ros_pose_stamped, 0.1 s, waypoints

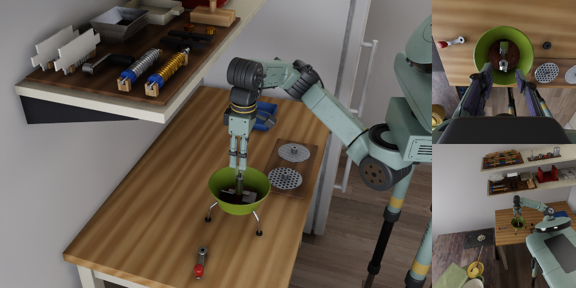R 639 74 221, 0 0 -100, -25 -97 0, 44. Base. Camera 638 1049 945, 6 -82 -57, -100 -7 0
pose: {position: {x: 0.6390, y: 0.0744, z: 0.2213}, orientation: {x: -0.992, y: 0.124, z: -0.002, w: 0.001}}
gripper: {position: 0.0441}
base: {forward: 0.0000, left: 0.0000, turn_left: 0.000}

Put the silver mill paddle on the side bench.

pose: {position: {x: 0.6390, y: 0.0744, z: 0.1913}, orientation: {x: -0.991, y: 0.132, z: -0.001, w: 0.001}}
base: {forward: -0.0006, left: 0.0000, turn_left: 0.000}
